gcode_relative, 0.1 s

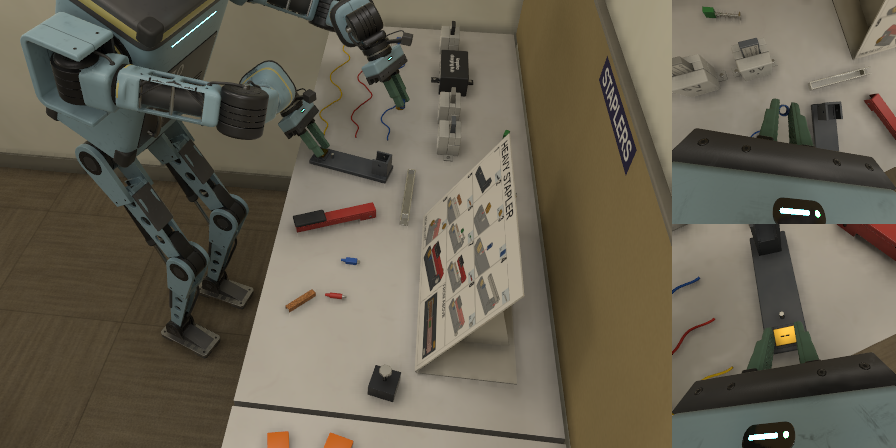R 415 104 35, 66 -3 -75, 6 -99 9, 29. L 573 236 147, 56 -11 -82, -20 -98 0, 14. Base. Camera 1010 -1040 1087, -30 63 -72, 90 44 0

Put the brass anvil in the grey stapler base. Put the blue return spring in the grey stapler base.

T1 G91 G1 X0.2 Y0.5 Z0.4 A0.5 B1.3 C0.0 S18.8
T2 G91 G1 X0.0 Y0.0 Z0.0 A0.0 B0.0 C0.0 S9.6
